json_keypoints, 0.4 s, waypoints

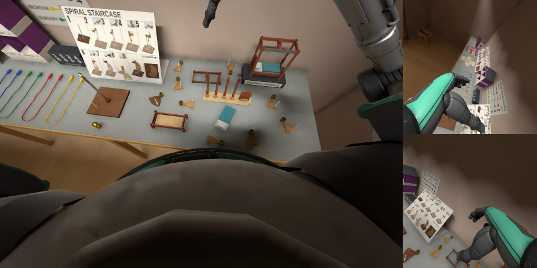R 447 -65 439, 36 32 -88, 90 11 41, 83, tips 15 -2 125, 23 96 125, 6 96 125, -10 40 67, -22 39 60. L 410 407 685, 89 -1 -46, 13 -95 27, 96, tips 15 12 123, 21 -106 124, 4 -106 125, -13 -107 122, -28 -104 102. Base. Head -8 68. Camera 59 -8 604, 37 -5 -93, -14 -99 0
{"right": {"points": [404.3, -102.8, 544.0, 400.8, -70.5, 417.5, 494.0, -58.7, 460.0], "thumb": [15.0, -2.4, 124.5], "index": [23.4, 95.6, 125.0], "middle": [6.0, 95.9, 125.3], "ring": [-10.1, 40.4, 66.5], "little": [-21.6, 39.4, 60.0]}, "left": {"points": [303.4, 407.2, 740.0, 418.0, 351.3, 701.1, 402.6, 461.9, 669.6], "thumb": [15.0, 12.0, 123.1], "index": [21.1, -105.6, 124.2], "middle": [4.0, -106.2, 125.3], "ring": [-12.6, -106.9, 121.5], "little": [-28.2, -104.4, 102.2]}, "base": [0.0, 0.0, 0.000], "head": [-0.142, 1.185]}

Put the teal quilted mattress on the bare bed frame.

{"right": {"points": [395.0, -133.2, 412.7, 377.6, -132.2, 283.1, 467.0, -89.3, 312.8], "thumb": [15.2, -2.7, 124.2], "index": [23.3, 95.7, 125.0], "middle": [6.0, 96.1, 125.3], "ring": [-10.2, 39.9, 65.7], "little": [-21.1, 39.7, 59.3]}, "left": {"points": [303.3, 406.7, 740.1, 418.0, 350.9, 701.2, 402.4, 461.5, 669.8]}, "base": [0.1, 0.0, 0.000]}
